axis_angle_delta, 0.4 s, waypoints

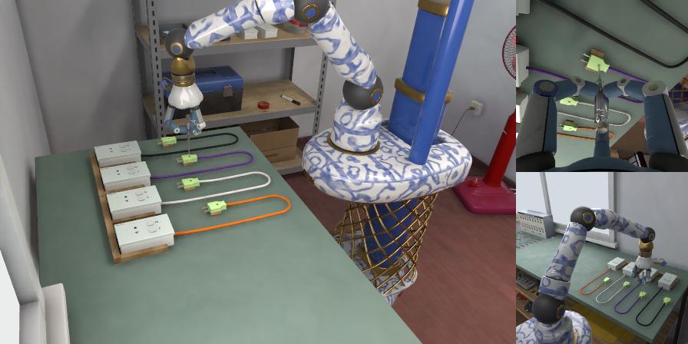R 537 -117 96, -7 -2 -100, -99 10 6, 8, tips 0 -13 131, 9 5 131, -11 7 131. Base. Camera 831 964 686, -36 -76 -54, -92 40 5

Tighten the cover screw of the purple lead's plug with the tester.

position: 0.2 0.0 0.7; rotation: 0.00 0.01 1.00 6.0; gripper: 0.0; thumb: -0.1 1.5 -1.1; index: -1.3 -1.1 -1.3; middle: 2.0 -1.6 -2.3
base: 0.0 0.0 0.0
